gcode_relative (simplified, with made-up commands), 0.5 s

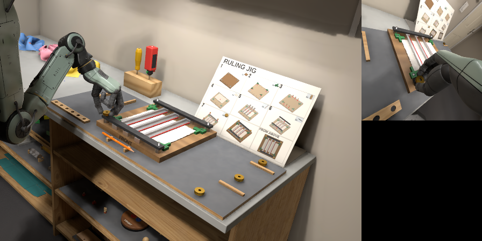R 460 24 839, 0 1 -100, 62 -78 -1, 21, tips 19 36 148, 31 76 150, 8 77 150, -13 51 68. Base. Camera -349 -937 1406, 72 55 -42, 65 -75 12

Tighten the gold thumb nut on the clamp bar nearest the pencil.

G91 G1 X0.0 Y0.0 Z0.0 A-0.1 B0.0 C6.6 S23.3
M100 (thumb) -1.7 -11.4 2.6
M100 (index) 1.0 6.6 1.4
M100 (middle) 0.3 4.8 1.9
M100 (ring) 0.0 -0.8 -0.1
